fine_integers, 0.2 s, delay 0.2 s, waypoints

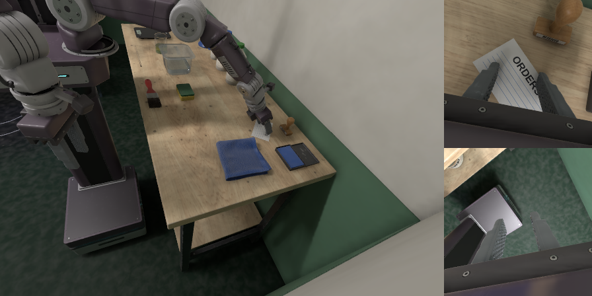R 380 125 153, 0 0 -100, 93 -36 0, 40. L 265 772 19, -4 54 -84, 100 8 0, 59. Camera 781 271 574, -58 36 -73, 37 92 15
38049,12510,15307,-25870,-17787,-11,3987,26483,77161,1893,-18094,-19596,-5394,5941

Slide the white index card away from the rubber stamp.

38060,12527,15307,-25870,-17787,-2,3987,25929,76027,1367,-16279,-21066,-4732,5953
